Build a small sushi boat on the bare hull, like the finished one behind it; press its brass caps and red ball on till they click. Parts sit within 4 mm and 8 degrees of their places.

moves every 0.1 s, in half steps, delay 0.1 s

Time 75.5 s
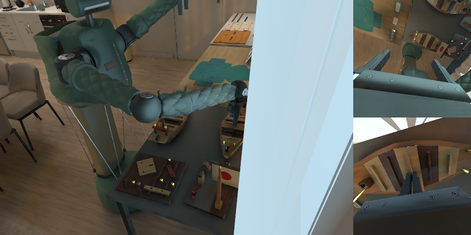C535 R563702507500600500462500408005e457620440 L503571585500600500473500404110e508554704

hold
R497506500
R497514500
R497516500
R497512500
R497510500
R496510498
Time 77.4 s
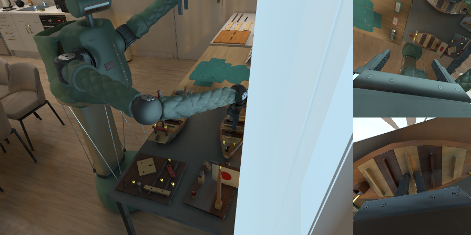C535 R563707507500600500462500408028e458623441 L503571585500600500473500404110e508554704

R487462490
R468454474
R449458456
R428474439
R415492429
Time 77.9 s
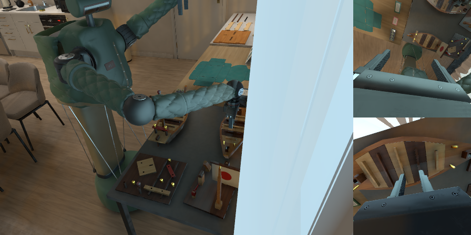C535 R555698500500600500462500408036e452618434 L503571585500600500473500404110e508554703

R414500427500498500500
R415504429e430498445
R414506427
R414504427
R414504427
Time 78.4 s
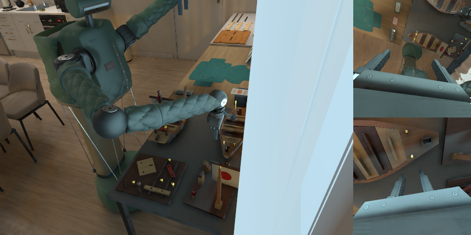C535 R532699480500600500463500407036e429616416 L503571585500600500473500404110e508555704

R414506427
R413508425501498502500
R415506429e418498465
R414506427
R413504428
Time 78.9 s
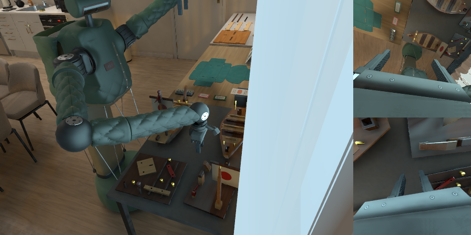C535 R509701460500600500464500407036e404616402 L503571584500600500473500404110e508555704

R413508428
R415506429498498501500
R414506427
R414504427e405496484
R415504431e413496491
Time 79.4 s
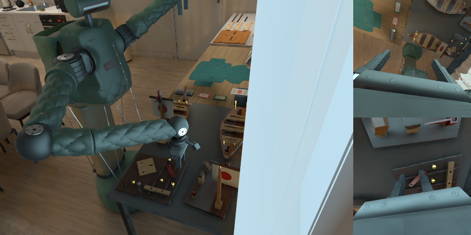C535 R486704440500600500465500406036e375617395 L503571584500600500473500404110e508554704

R415506431500500500500
R419510433
R424516437
R438518449
R457520467
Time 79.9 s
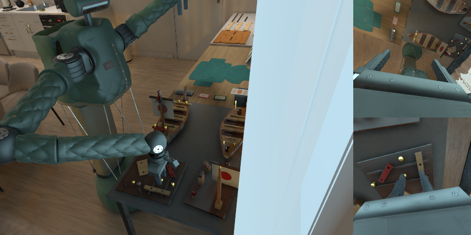C535 R464707422500600500465500406036e348616394 L502571584500600500473500404110e508554704

R477520483
R491512494498498501500
R497504500
R500498503
hold
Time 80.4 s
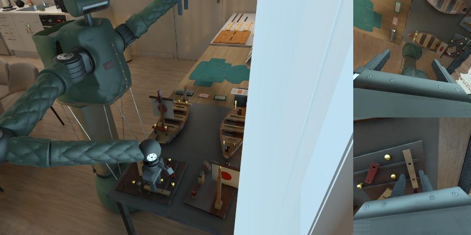C535 R460711418500600500466500406036e342617394 L503571584500600500473500404110e508554704

hold
hold
hold
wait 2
R501496504
hold
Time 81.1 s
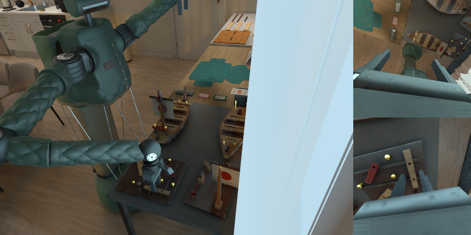C535 R460711418500600500465500406036e342617394 L503571584500600500473500404110e508554704

hold
R500496503
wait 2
R497504502
R495514504502502499500
R497524502
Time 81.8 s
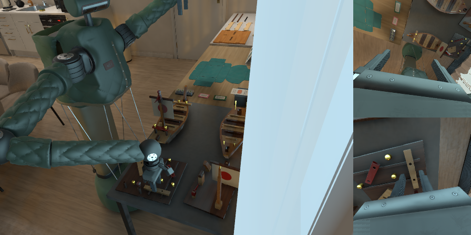C535 R460712419500600500465500406036e342618394 L503571584500600500473500404110e508554704

R497528502
R497522502
R498514504499500498500
R500504503
hold
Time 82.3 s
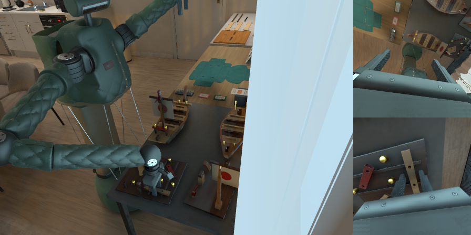C535 R460719419501600500465500406036e343619394 L503571584500600500473500404110e508554704

hold
R500496503500500500464
hold
hold
hold
hold
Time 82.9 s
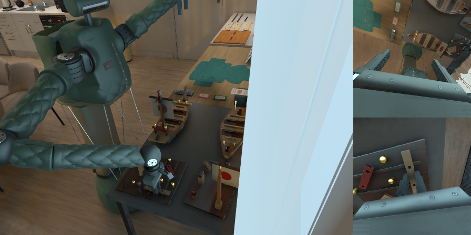C535 R460719419501600500465500406018e343620394 L503571584500600500473500404110e508554704

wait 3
R498484501
R500468503
R510442510e513484497
R523424517e525478496
R542420528
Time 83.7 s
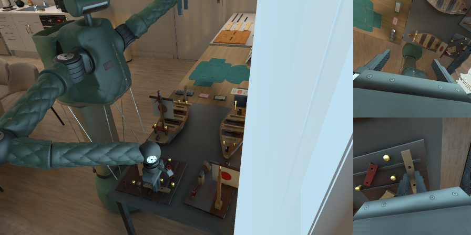C535 R461713419501600500465501406017e343618394 L503571584500600500473500404110e508555704

R560426540
R571442547500502500500
R580452552
R581464554
R583472553
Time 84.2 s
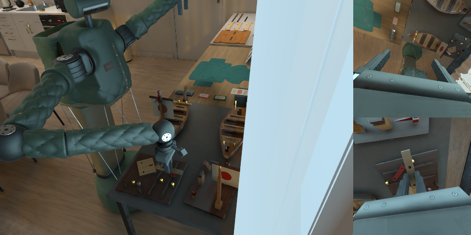C535 R477696430501600500464500407017e359614393 L503571584500600500473500404110e508555704

R585476556e610494512
R585480556e612488518
R584486557499502498500
R586488557
R585486556
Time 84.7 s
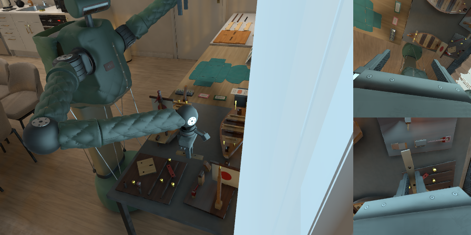C535 R501691444501600500463500407017e385611397 L503571584500600500473500404110e508555704

R586490557
R585490556
R586492557e608500546
R588496556500502500500
R587500555
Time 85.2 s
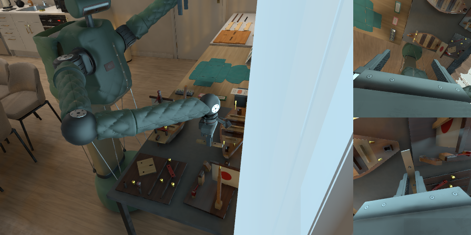C535 R525689459501600500463500407017e412611406 L503571584500600500473500404110e508555704

R584510554
R576520550
R556532538
R537538525
R517532509
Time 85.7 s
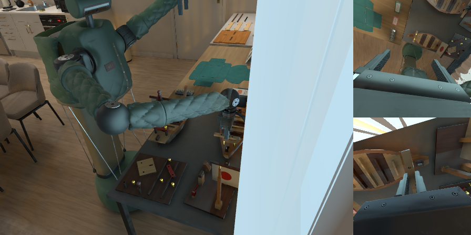C535 R546693472500600500462500407017e434614418 L503571585500600500473500404110e508555704

R502522503
R497510500
hold
hold
hold
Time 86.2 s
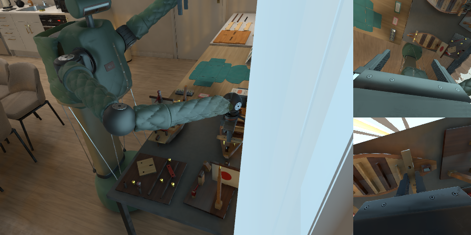C535 R549699474500600500462500407017e436617421 L503571584500600500473500404110e507555704

hold
R498496497
R496498495
R495498496
hold
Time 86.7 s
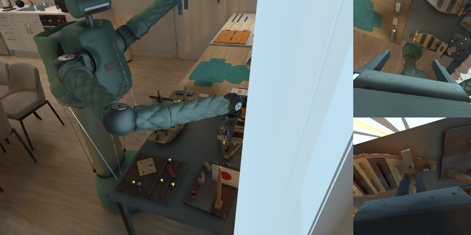C535 R549699474500600500462500407017e436617420 L503571585500600500473500404110e507555704

hold
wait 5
R499504498499502498500e512504509 Le509496496
R499512498498502497500e509506508
R497514500
R496516501
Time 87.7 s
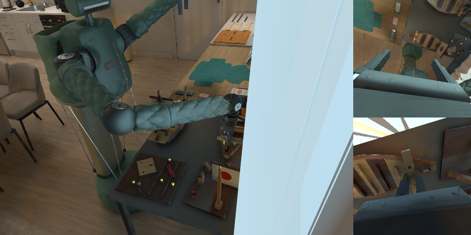C535 R549700473502600499461500408017e436617421 L503571584500600500473500404110e508554704

R499516498
R499520498
R497518500
R497512500
R497506500
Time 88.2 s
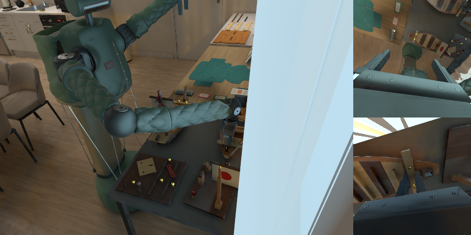C535 R549706474502600499461500408017e437620421 L503571585500600500473500404110e508554704

hold
hold
hold
R497498500502500499510
R497498500502500499508
hold
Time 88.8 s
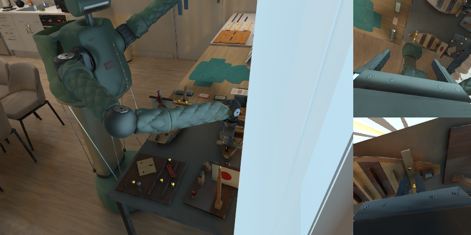C535 R549707474502600500461500408017e437620421 L503571585500600500473500404110e508554704

hold
hold
hold
R497490500
R497476500
R492460496500500500508
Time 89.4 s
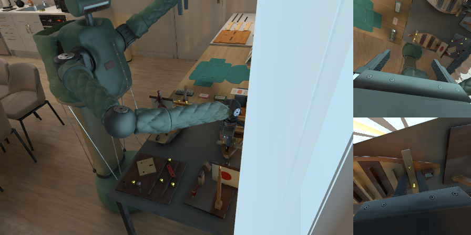C535 R549706474502600500461500408025e436620421 L503571585500600500473500404110e508554704

R480448490
R457452480
R425470467
R405488454
R400500451e423494455
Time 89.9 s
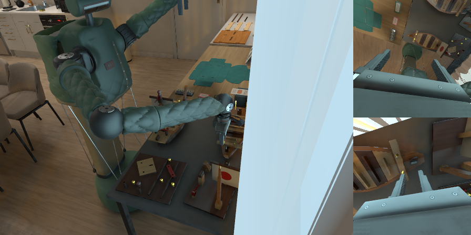C535 R537697468502600499461500408033e427615414 L503571585500600500473500404110e508554704

R397508450e421500459
R398510452e418504462
R399512454e416510466
R399514454500500503500e413514468
R401510452e414508473
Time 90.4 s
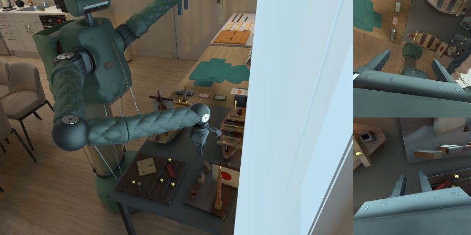C535 R510700455502600499461500408033e402614402 L503571584500600500473500404110e508554704

R398512452e408506475
R399512454e406506479
R399512454501500502500e407504483
R398514455
R402516457
